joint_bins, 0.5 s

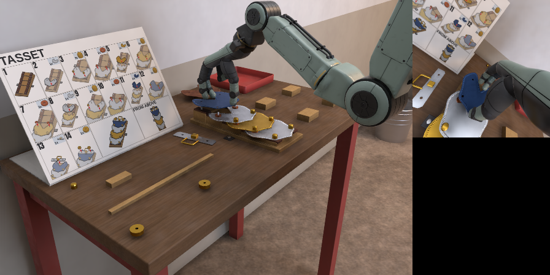R joints -2 10 110 4 -83 -6, 620 50 883, 0 0 -100, 99 15 0, 68, tips 19 7 149, 30 99 150, 9 88 150, -14 51 68. Torso joints 660. Base. Camera -190 783 1277, 69 -58 -43, -65 -76 -1

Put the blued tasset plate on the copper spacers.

132 128 124 137 131 115 117 128 128 128 128 128 128 128 128 128 128 128 128 128 128 128 128
